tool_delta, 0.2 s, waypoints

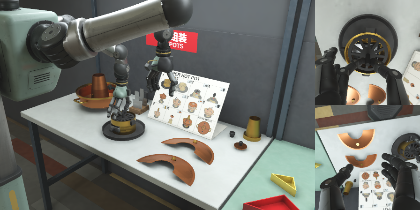R 25 421 1109, 0 100 1, -77 -1 64, 69, tips 0 -44 145, 23 43 147, 0 42 147, -23 43 147. L -175 635 1356, -1 100 -1, 63 2 78, 9, tips 0 15 145, 23 -78 145, 0 -12 147, -23 -78 145. Base. Camera 748, 0 40 92, 100 -1 0

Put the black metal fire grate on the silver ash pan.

R500500500500500500501t500500500i500501500m500500500r500500500 L500500500500500500502t500502500i500500500m500499500r500500500 B500500500
